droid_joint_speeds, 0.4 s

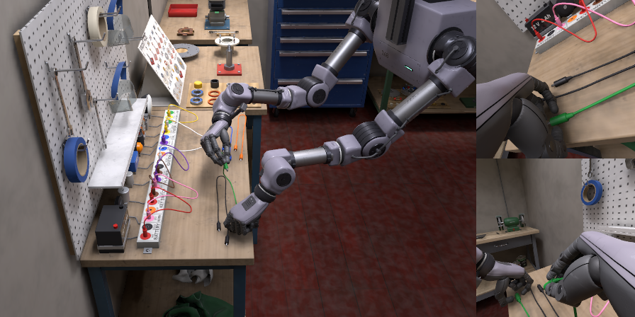R joints 39 -7 67 54 -65 -14, 677 -5 139, -4 76 -65, 89 33 32, 4, tips 15 37 124, 21 55 126, 5 56 126, -12 43 56, -28 40 51. L joints 37 -10 53 -13 -54 8, 688 175 -2, 0 1 -100, -100 0 0, 10, tips 15 -28 108, 22 -64 110, 5 -43 74, -11 -40 66, -27 -37 59. Torso joints 523. Base. Camera 1112 1181 1000, -31 -77 -56, -93 37 0

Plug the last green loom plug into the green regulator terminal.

[0.00, 0.00, 0.00, 0.00, 0.00, 0.00, 1.00, 0.000, 0.000, 0.000, 0.000, -0.003, -0.002, 0.000, 0.000, 0.000, 0.000, 0.000, 0.000, 0.000, 0.000, 0.000, 0.00, 0.00, -0.01, 0.00, 0.01, 0.00, 0.91, 0.001, -0.004, 0.000, -0.001, 0.004, -0.001, 0.000, 0.000, 0.000, 0.000, 0.000, 0.000, 0.000, 0.000, 0.000, 0.000, 0.000, 0.000, 0.000]
